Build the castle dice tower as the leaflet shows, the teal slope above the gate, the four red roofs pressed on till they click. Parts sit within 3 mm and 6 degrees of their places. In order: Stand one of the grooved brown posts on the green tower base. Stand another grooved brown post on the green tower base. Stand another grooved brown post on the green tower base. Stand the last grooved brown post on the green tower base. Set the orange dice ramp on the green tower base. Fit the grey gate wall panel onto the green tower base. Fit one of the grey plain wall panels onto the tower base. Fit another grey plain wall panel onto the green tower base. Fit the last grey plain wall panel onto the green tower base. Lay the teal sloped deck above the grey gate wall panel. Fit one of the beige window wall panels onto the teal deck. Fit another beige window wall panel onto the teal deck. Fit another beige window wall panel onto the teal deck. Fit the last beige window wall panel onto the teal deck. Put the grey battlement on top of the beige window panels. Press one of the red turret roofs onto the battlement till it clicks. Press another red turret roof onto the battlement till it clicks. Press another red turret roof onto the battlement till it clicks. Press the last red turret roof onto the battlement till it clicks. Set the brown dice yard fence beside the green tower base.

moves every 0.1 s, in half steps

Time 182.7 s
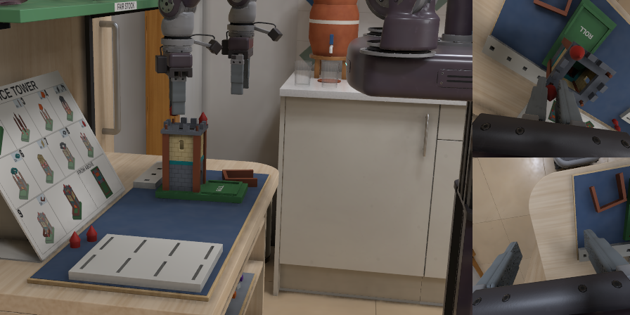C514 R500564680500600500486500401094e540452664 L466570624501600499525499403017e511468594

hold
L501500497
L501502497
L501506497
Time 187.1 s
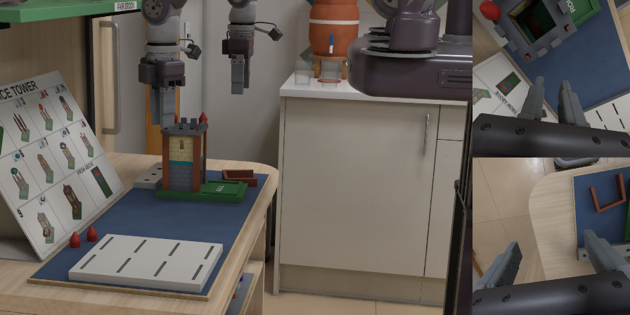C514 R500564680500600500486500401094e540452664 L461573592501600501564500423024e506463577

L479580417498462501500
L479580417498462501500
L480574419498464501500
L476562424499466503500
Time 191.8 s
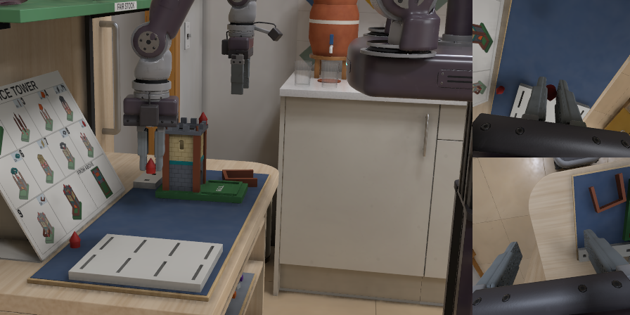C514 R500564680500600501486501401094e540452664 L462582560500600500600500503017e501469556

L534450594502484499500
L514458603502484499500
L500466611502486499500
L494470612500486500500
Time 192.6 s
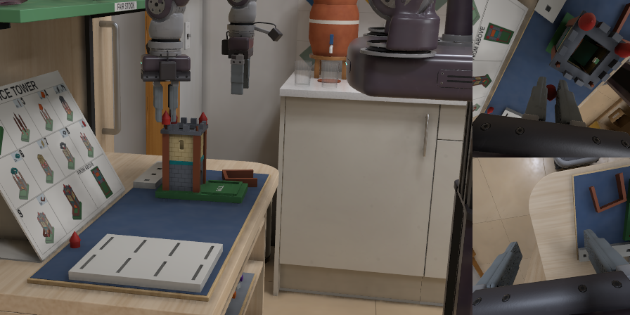C514 R500564680500600501486501401094e540452664 L462569603500600499597500523017e508463581

L497494562503492501500
L499506533
L501508513500498500500
hold
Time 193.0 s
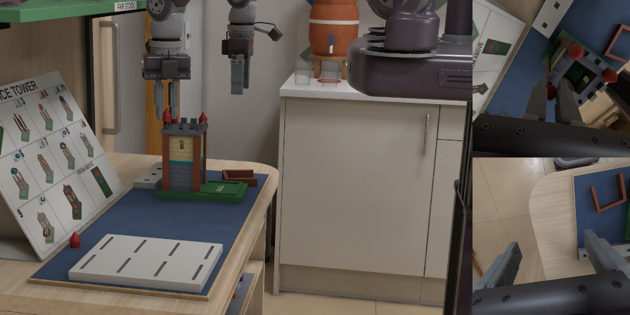C514 R500564680500600500486500401094e540452664 L462570610500600500597500525017e508466585

hold
hold
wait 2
L500498496
hold
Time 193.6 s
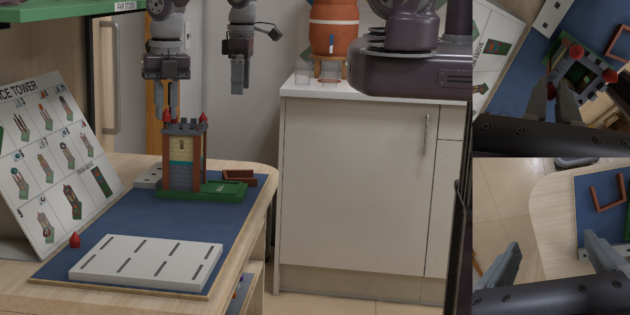C514 R500564680500600500486500401094e540452664 L462570609500600500597500525017e508466585

hold
hold
L502502499
L502506499
L502508499503500501500
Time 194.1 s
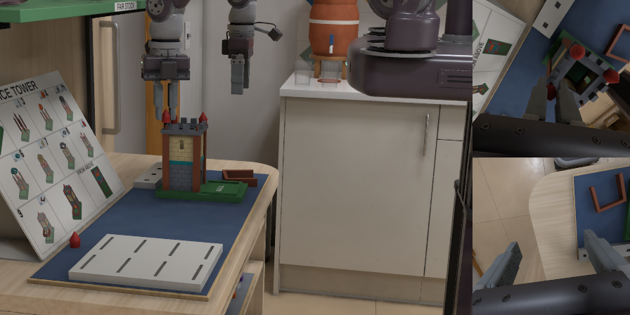C514 R500564680500600500486500401094e540452664 L461571609500600500597500525017e507466586

L503508498
L503510498
L501510497
L501508497
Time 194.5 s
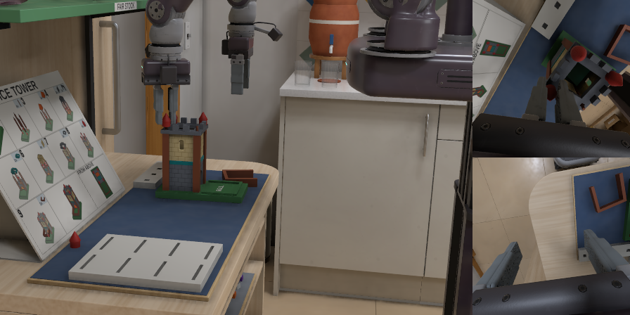C514 R500564680500600500486500401094e540452664 L462573609500600501597500525017e507468585

hold
hold
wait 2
L502502499
L503506498
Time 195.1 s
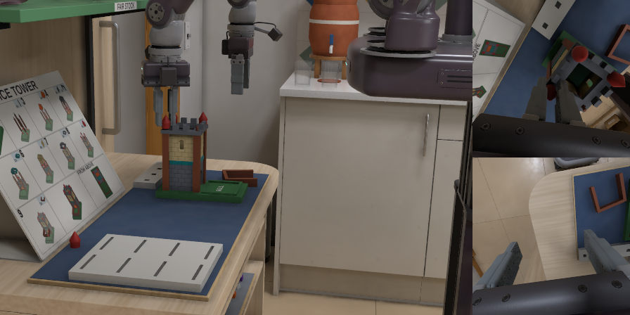C514 R500564680500600500486500401094e540452664 L461574609500600501597500525017e507468586

L503510498
L503516498
L505520497
L505522497
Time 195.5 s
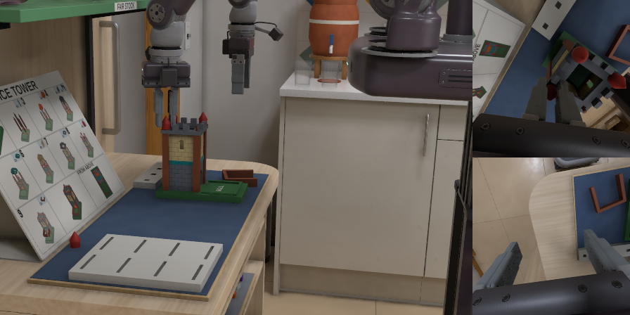C514 R500564680500600500486500401094e539452664 L461574609499600501597501525017e506469586

hold
hold
hold
L504510495
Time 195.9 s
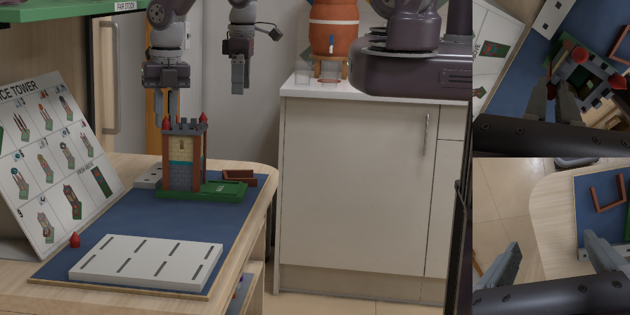C514 R500564680500600500486500401094e539452665 L461574609499600501597501525017e506469586

L502500496499500498510
L502498499499500498506
hold
hold
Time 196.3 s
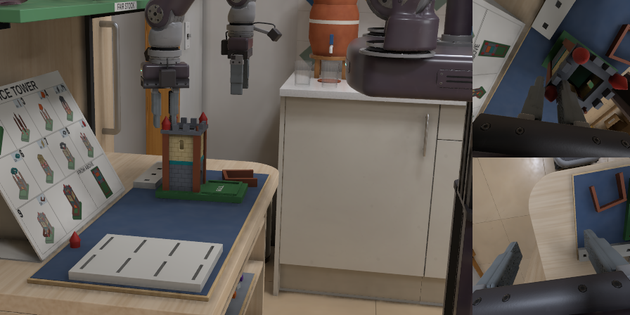C514 R499564680500600500486500401094e540452664 L461574609500600500597500525023e506469586

hold
hold
hold
L501500497
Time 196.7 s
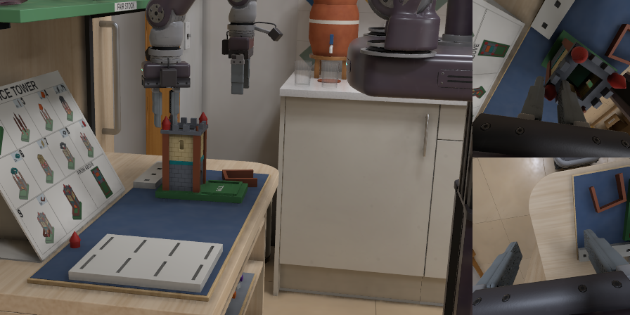C514 R500564680500600500486500401094e540452664 L462574609500600500597500525023e506469586

hold
hold
hold
L503482498
L502464496
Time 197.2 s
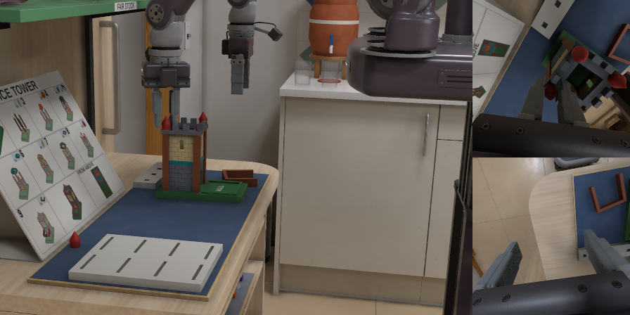C514 R500564680500600500486500401094e540452664 L462573609500600500597500525023e507468586

L502456487500504500500
L504460475499510498516
L506468455497516499500
L508482435496522500500
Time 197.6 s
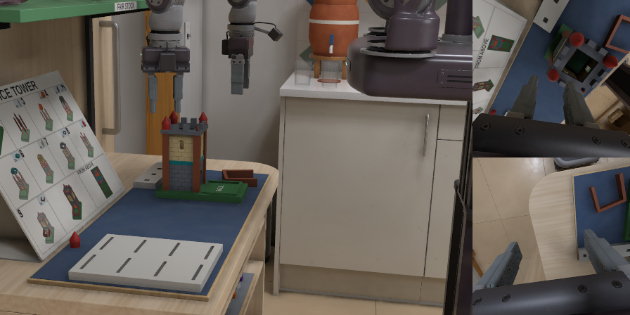C514 R500564680500600500486500401094e540452664 L462565604500600499598500519039e509461582

L507498413493530500500
L507510396492536498500
L507520389491538501500
L506524388491538501500
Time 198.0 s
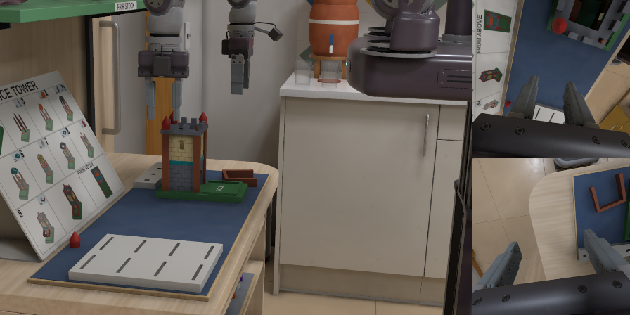C514 R500564680500600500486500401094e540452664 L463567585500600495600500495039e508458573

L506526388491538501500e485500451
L506526388491538501500e486502448
L504528391490538503500e488508447
L497530395490536503500e488518447
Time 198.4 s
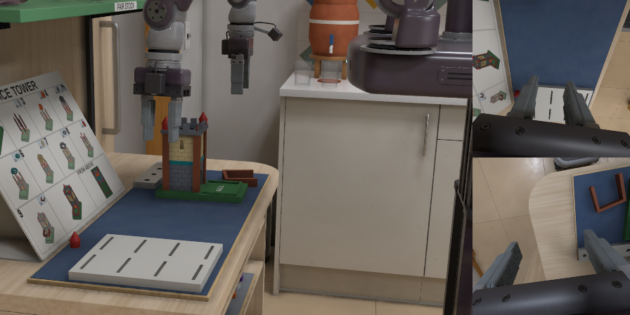C514 R500564680500600500486500401094e539451665 L464573562497599490595500468039e506459562

L478534406490538503500e479530452
L457542419491538505500e470544460
L435550436491536505500e459562466
L420554450491534505500
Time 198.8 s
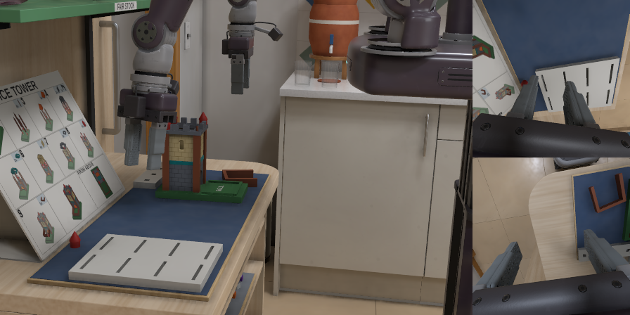C514 R500564680500600500486500401094e539452665 L458580547492599487585500447039e500467553

L414558455494534506500
L413556458495534507500
L420556461495532507500
L427552466495528507500
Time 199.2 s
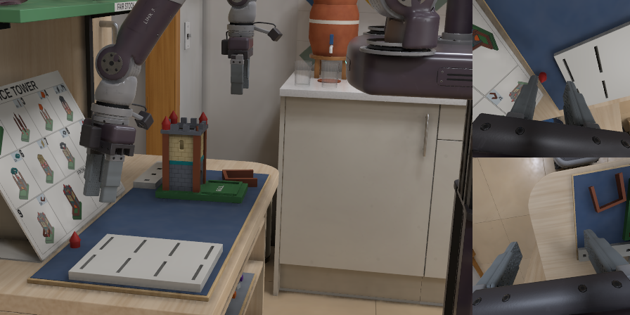C514 R500564680500600500486500401094e539451665 L438593537486598486568499426039e493485548

L449544476497520506500
L471534487498510504500
L488518495498504504500
L496506500
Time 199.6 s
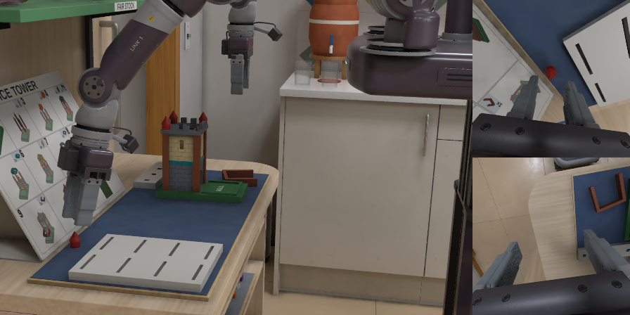C514 R500564680500600501486501401094e539451665 L431601533483598486560499420039e491496546

hold
hold
hold
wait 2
L504498502
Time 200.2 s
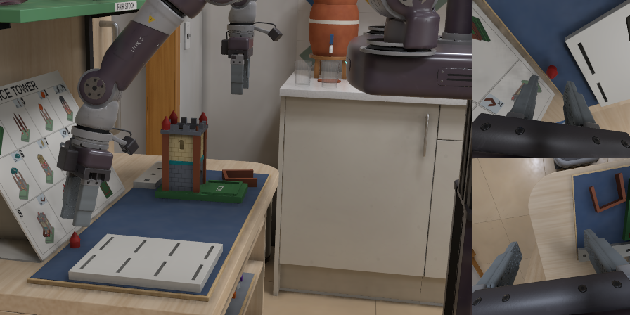C514 R500564680500600501486501401094e539451665 L430601533482597486560500420039e491496546

hold
hold
hold
L499508498
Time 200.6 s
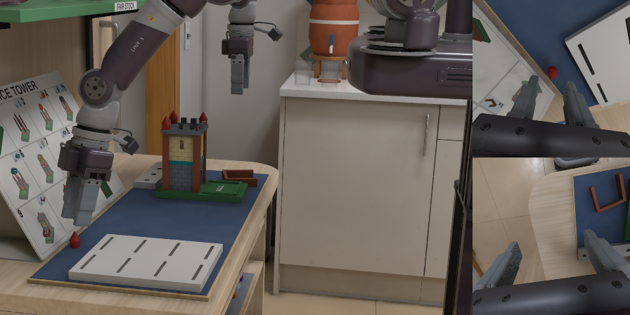C514 R500564680500600501486501401094e539451665 L430601533482597486560500420039e491496546

L495520496
L494532494
L494536494
L495532496
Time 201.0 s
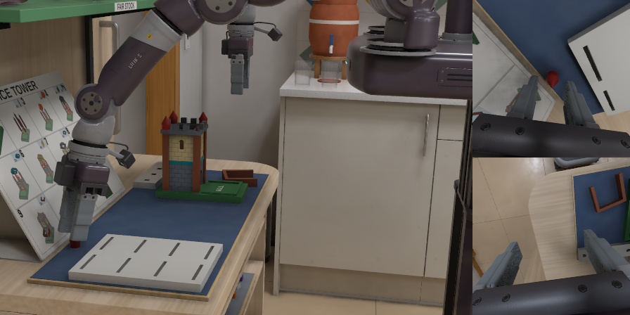C514 R500564680500600501486501401094e539451665 L429608532482597486560499420039e490504546

L498522497
L499510498
L502502499
hold
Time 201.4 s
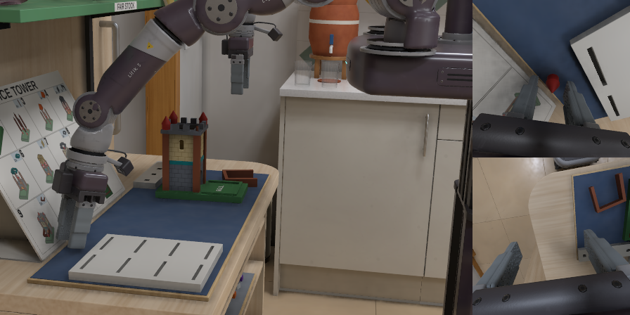C514 R500564680500600501486501401094e539451665 L428611532482597486560500420039e491508546

L503498501500500500461
hold
hold
hold
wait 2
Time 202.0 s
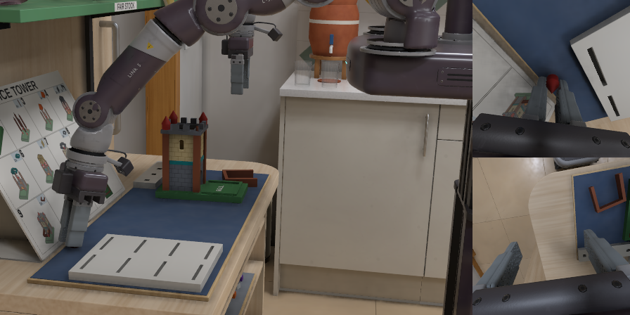C514 R500564680500600501486501401094e539451665 L428611532482597486560500420017e491508546

L504482502
L508464507
L521446520500504500500
L538438538500506500500
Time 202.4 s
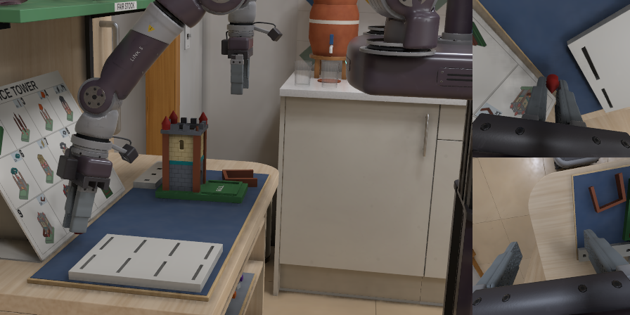C514 R499564680500600501486501401094e539451665 L431603535481597486559500419017e491500546

L550432554500508500500
L557434562499510498500
L561434564501510497500
L562434566501510497500
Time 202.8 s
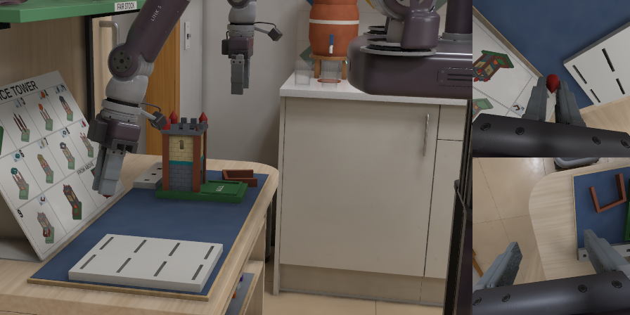C514 R500564680500600500486501401094e539452665 L442590547480597487553500415017e495480553

L561436569501510497500
L561440569501512497500
L559448574502512499500
L557454582502512499500
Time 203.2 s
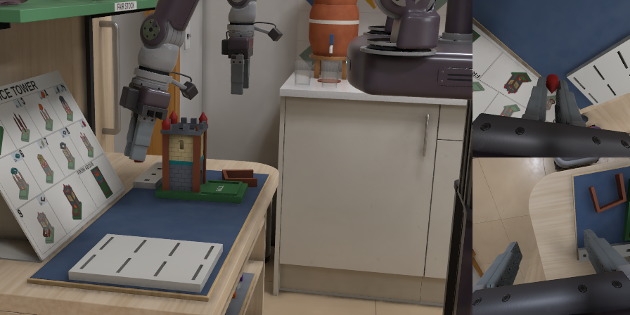C514 R500564680500600501486501401094e539452665 L452579560479597489547500412017e503465562

L556464588501514497500
L553470592501514497500
L553476594499514498500
L551478595500514500500
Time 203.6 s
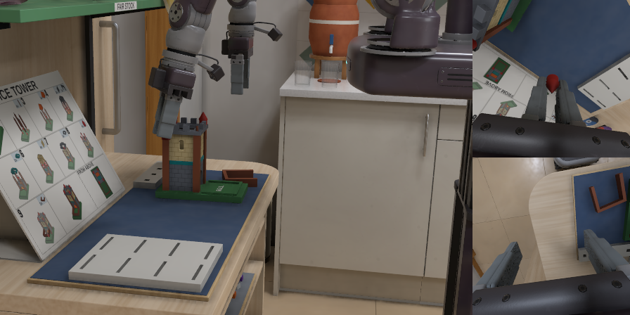C514 R500564680500600500486501401094e539452665 L464572581478597490537499407017e511458572

L551478595502514499500
L551478595502514499500
L546482587502512499500
L541486574502512499500
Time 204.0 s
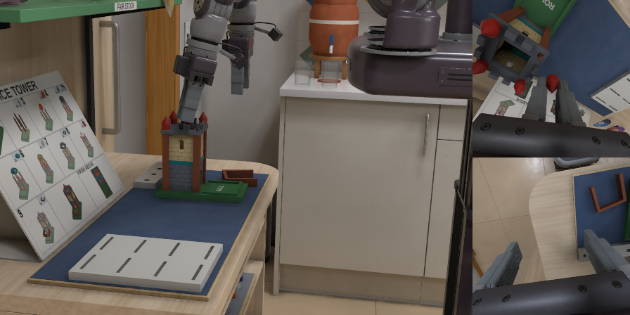C514 R500564680500600500486500401094e539452665 L474568599477597493528499404017e519454582

L528498548
L516508528502504499500
L507510512
hold
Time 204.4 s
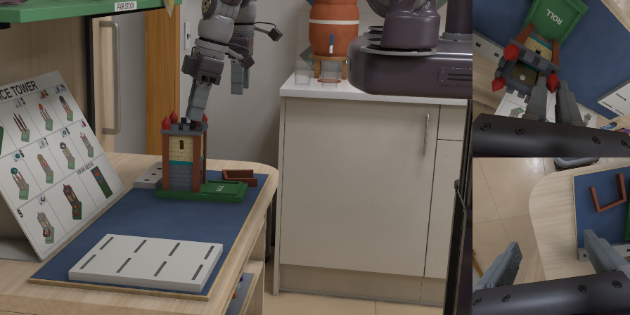C514 R500564680500600500486500401094e539452665 L476569605478597494525500403017e521455586

hold
hold
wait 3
L502498496
hold
